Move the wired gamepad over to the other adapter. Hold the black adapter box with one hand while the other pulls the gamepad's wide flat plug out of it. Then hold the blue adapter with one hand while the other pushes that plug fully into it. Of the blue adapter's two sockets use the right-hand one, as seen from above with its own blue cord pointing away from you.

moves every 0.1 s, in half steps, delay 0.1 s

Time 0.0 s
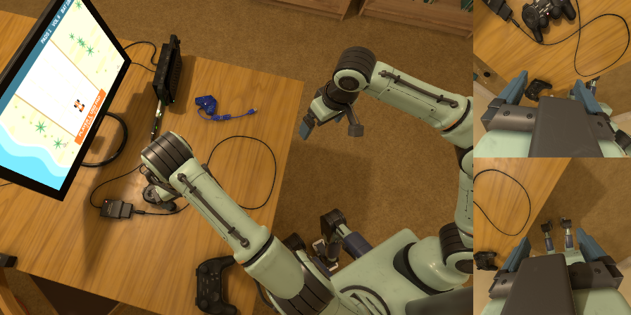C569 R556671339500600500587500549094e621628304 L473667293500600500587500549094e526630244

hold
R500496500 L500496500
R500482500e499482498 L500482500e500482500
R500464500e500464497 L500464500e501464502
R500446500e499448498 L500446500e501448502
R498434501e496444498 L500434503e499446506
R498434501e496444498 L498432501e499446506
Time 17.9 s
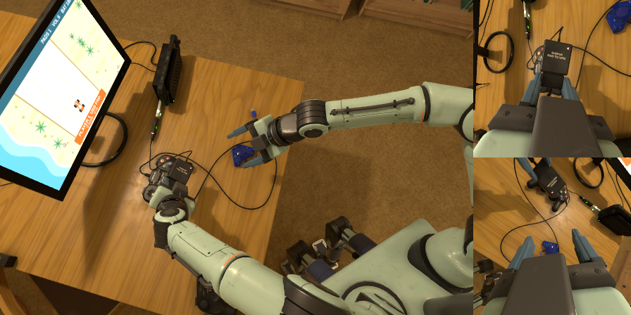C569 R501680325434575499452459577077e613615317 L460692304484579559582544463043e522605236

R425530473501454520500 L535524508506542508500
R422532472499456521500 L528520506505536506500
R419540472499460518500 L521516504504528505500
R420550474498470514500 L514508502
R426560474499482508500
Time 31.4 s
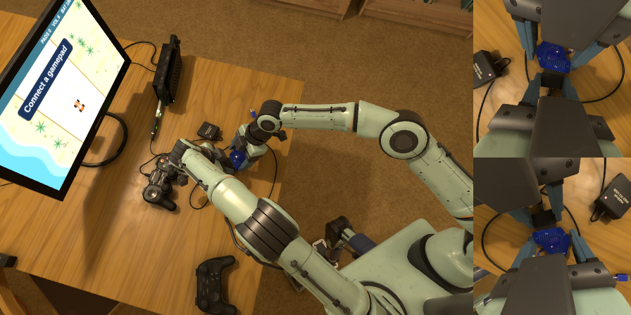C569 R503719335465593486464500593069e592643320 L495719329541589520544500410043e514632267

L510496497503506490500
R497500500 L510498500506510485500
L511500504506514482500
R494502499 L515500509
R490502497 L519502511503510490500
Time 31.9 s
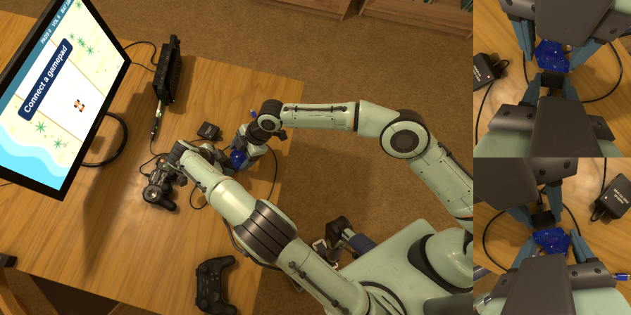C569 R504718334465593486463500593069e592643320 L495719329546587521540500409043e513633267

R486502496 L527500515502506493500
R481502492 L537500514504504489500
R480500491 L537498514504502486500
L533498512505502483500
R487498493 L518498506503504488500
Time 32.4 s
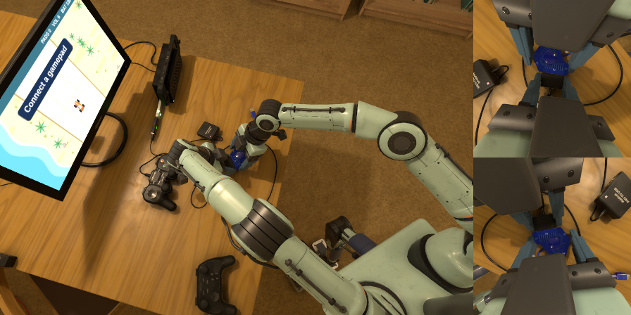C569 R504719335468594487463501593069e591644319 L497719330549585520538500408043e512635268

R491498495 L507498502502504493500
R493498495 L497496500502502499500
R496500498 L492498496498502501500
L492498496
hold
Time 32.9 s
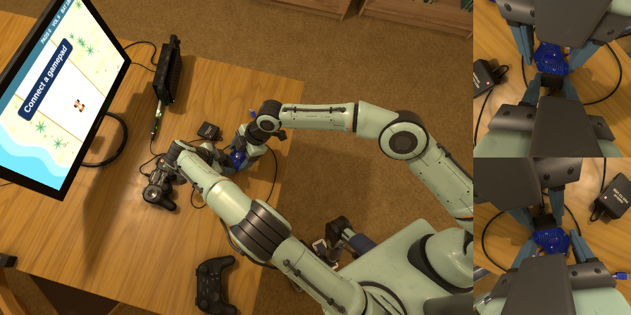C569 R503718335466593487464500593069e592643320 L496719329550584520537500407043e512636268

hold
hold
R503504500 L500504500
R503508500 L504508502
R503512500 L504510502
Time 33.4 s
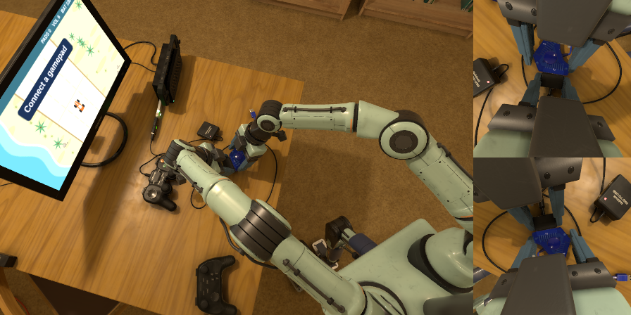C569 R503718334465593486464500593069e592643320 L496719329550584520537500407043e512637268

R502512499500498500515 L504510502500500500515
hold
hold
R498500501
R498498501 L500500500
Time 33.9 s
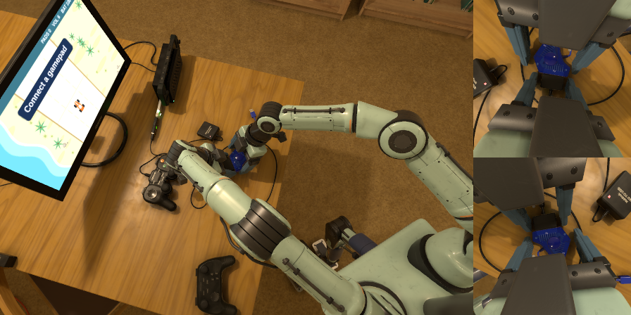C569 R503720334465593486463500593084e592644320 L496721330550584520537500407058e512637268

R501488502 L499490498
R503472500 L495476497
R514440499 L493444491
R526414497 L491418482
R542396492 L494398469e518434468
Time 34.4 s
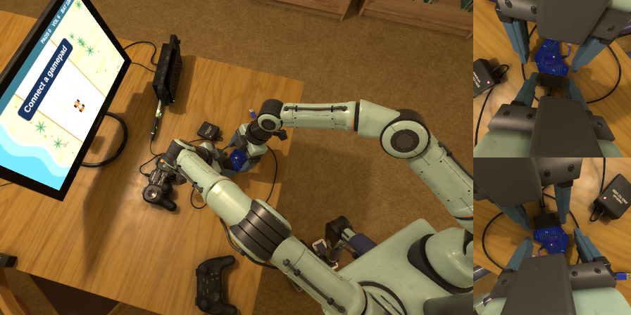C569 R504715335465593486463500593084e594639320 L496716329550584520537500407058e512634266

R554394488 L499396457
R560398486 L503400452
R560408486 L504406453
R551422487 L503420459
R543438489 L502436468
